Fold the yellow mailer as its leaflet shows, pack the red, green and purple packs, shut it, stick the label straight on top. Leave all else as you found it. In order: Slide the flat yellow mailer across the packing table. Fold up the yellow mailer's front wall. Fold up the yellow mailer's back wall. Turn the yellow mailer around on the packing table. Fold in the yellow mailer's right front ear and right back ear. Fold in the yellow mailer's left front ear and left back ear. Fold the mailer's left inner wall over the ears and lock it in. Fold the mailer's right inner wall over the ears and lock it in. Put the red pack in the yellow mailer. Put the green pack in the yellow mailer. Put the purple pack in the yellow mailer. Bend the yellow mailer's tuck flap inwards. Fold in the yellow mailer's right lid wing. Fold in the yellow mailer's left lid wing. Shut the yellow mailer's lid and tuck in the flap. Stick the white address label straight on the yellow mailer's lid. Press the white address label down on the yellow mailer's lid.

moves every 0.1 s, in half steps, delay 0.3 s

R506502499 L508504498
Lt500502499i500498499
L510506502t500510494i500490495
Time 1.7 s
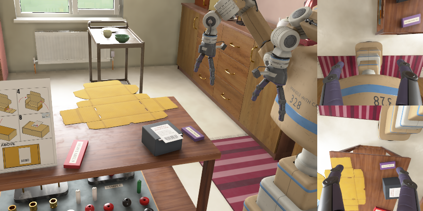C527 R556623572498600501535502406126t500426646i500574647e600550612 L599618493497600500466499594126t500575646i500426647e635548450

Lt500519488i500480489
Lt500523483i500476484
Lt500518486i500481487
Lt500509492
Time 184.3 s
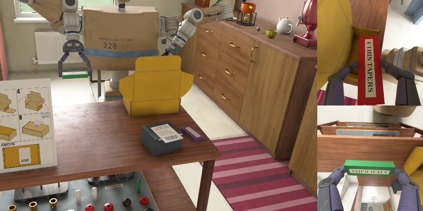C527 R417636591512592462595500530107t500436646i500560647e356555623 L513636616451582469447500585049t500532646i500466646e586570671

B494529503
B495522502
B497515502
B498508501
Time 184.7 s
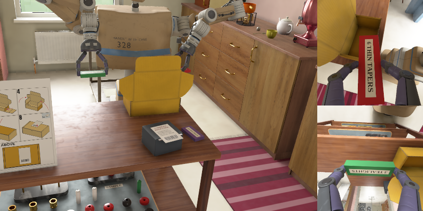C527 R435636597512592463595500531107t500436646i500560647e374555629 L530636623451582469446500584049t500532646i500466646e604570680

L498498501
hold
hold
hold
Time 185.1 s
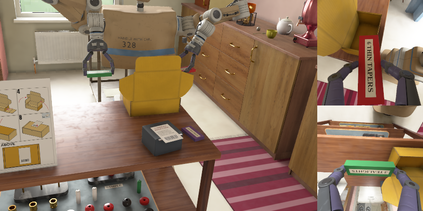C527 R440637599512592463595500531107t500436646i500560647e380555631 L535636625452582469446500584049t500532646i500466646e610570683

L496498497
L475506477
L448514452
L428520434
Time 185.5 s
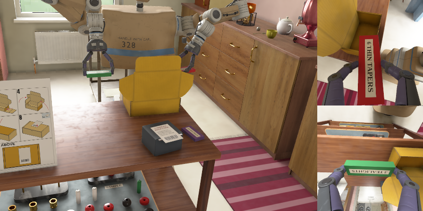C527 R440637599512592463595500531107t500436646i500560647e381555631 L535636625452582469446500584049t500532646i500466646e610570684

L419522425
L419522425
L420522427e419506416
L422520428e418508428
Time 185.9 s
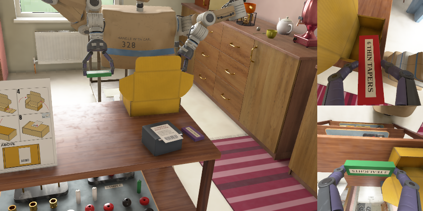C527 R440637599512592463595500531107t500436646i500560647e381555631 L524640614452582469446500584049t500532646i500466646e603569671

L429518433
L451518453
L471522474
L491530491
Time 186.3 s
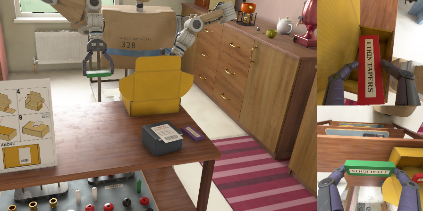C527 R440637599512592463595500531107t500436646i500560647e381555631 L510645601452582470446499584049t500532646i500466646e586569654

L499534498
L503524501
hold
hold
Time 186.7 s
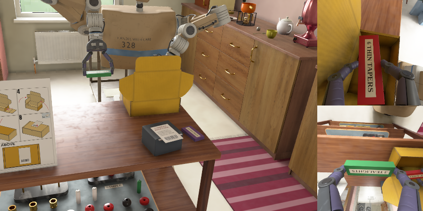C527 R439637599512592463595500531107t500436646i500560647e381555632 L502650594452582469446500584049t500532646i500466646e578573647

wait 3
L504498503
L505498502
hold
hold
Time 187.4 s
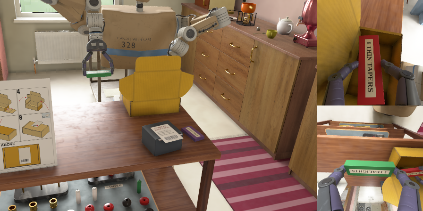C527 R439637599512592463595500531107t500436646i500560647e380555632 L502653594452582469446500584049t500532646i500466646e578575646

hold
L502524504
L502552504
L504562503
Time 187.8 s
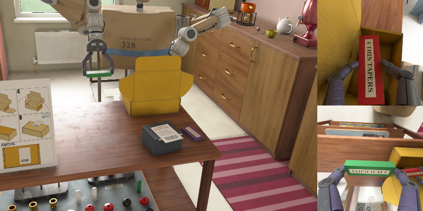C527 R439637599512592463595500531107t500436646i500560647e380555632 L503653593452582469446500584049t500532646i500466646e579575646

L503554501
L502544504
L502536504
L501528502
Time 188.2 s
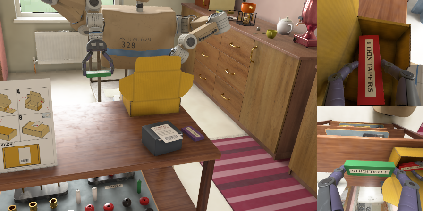C527 R439637599512592463595500531107t500436646i500560647e380555632 L503663593452582469446500584049t500532646i500466646e579581644

L501520502
L500510504
hold
hold
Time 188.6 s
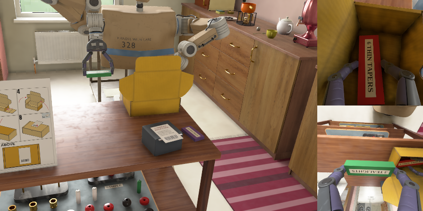C527 R439637599512592463595500531107t500436646i500560647e380555632 L503671593452582469446500584049t500532646i500466646e578586643

L501496502500502500500
hold
hold
Lt500493499i500510499
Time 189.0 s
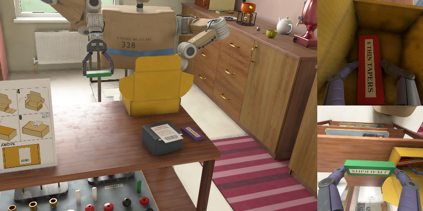C527 R439637599512592463595500531107t500436646i500560647e380555632 L503672594452582469446500584049t500532646i500466646e578588642

Lt500498500i500504500
Lt500501500i500499500
L501498502t500503500i500497500
Lt500505500i500495500
Lt500508500i500494500
Lt500506500
Lt500503500i500495500
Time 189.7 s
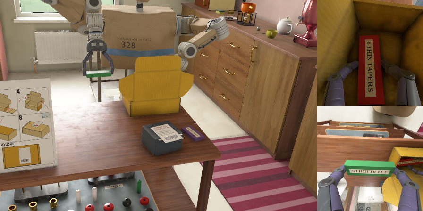C527 R439637599512592463595500531107t500436646i500560647e380555632 L503672593452582469446500584053t500534646i500465647e578588642

L501494502
L501474502
L501448502i500501500
L500416504i500502500
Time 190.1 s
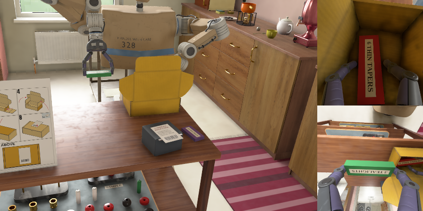C527 R439637599512592463595500531107t500436646i500560647e380555632 L503672593452582469446500584066t500541646i500459647e578588642

L499394503
L501392502
R508498503 L505406504500498500500i500501500e497440524
R542504499 L527438518505486497500e507452528
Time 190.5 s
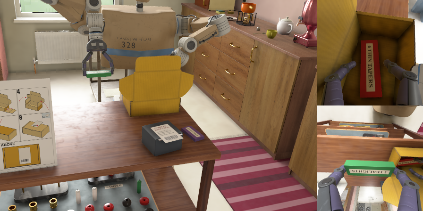C527 R439637599512592463595500531107t500436646i500560647e380555632 L503663594451582469446500584067t500541646i500458647e579582644

R579510496 L556470534510470493500
R601514495 L590486553517452489500
R604514496 L611490567520440485500
R599514496 L622490575523432484500
